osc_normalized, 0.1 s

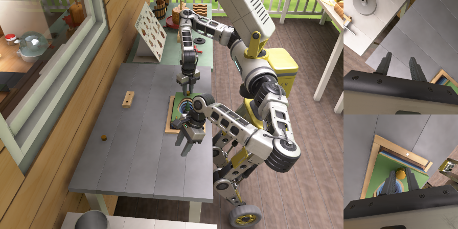R 310 -122 76, 0 0 -100, -89 -46 0, 26. L 397 332 170, 36 11 -93, 30 -95 0, 45. Base. Camera 480 1007 956, -5 -74 -67, -100 9 -2

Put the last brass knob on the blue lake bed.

[0.000, 0.000, 0.022, 0.007, -0.001, 0.000, 0.29, 0.000, 0.000, 0.000, 0.000, 0.000, 0.000, 0.18, 0.000, 0.000, 0.000]
